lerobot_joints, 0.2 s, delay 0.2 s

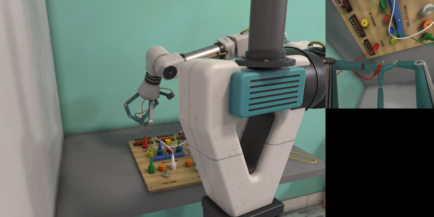R joints 104 33 -107 118 75 -65 -31, 597 -2 123, 31 17 -94, -51 86 -1, 5, tips 0 -12 165, 4 5 165, -5 5 165. Torso joints 335. Base. Camera -316 320 516, 86 -40 -31, -43 -90 -1
{"j1.pos": 104.2, "j2.pos": 33.3, "j3.pos": -107.0, "j4.pos": 118.4, "j5.pos": 75.0, "j6.pos": -64.8, "j7.pos": -31.2, "grip.pos": 3, "thumb_x.pos": 0.0, "thumb_y.pos": -12.3, "thumb_z.pos": 165.0, "index_x.pos": 4.0, "index_y.pos": 5.3, "index_z.pos": 165.3, "middle_x.pos": -5.0, "middle_y.pos": 5.4, "middle_z.pos": 164.9, "t1.pos": 334.5, "forward.pos": 0.0, "left.pos": 0.0, "turn_left.pos": 0.0}

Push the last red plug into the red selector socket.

{"j1.pos": 90.4, "j2.pos": 58.3, "j3.pos": -111.3, "j4.pos": 135.5, "j5.pos": 33.1, "j6.pos": -48.2, "j7.pos": -27.0, "grip.pos": 1, "thumb_x.pos": 0.0, "thumb_y.pos": 0.9, "thumb_z.pos": 158.5, "index_x.pos": -9.0, "index_y.pos": -5.3, "index_z.pos": 155.1, "middle_x.pos": 7.8, "middle_y.pos": -5.1, "middle_z.pos": 155.2, "t1.pos": 334.4, "forward.pos": 0.0, "left.pos": 0.0, "turn_left.pos": 0.0}
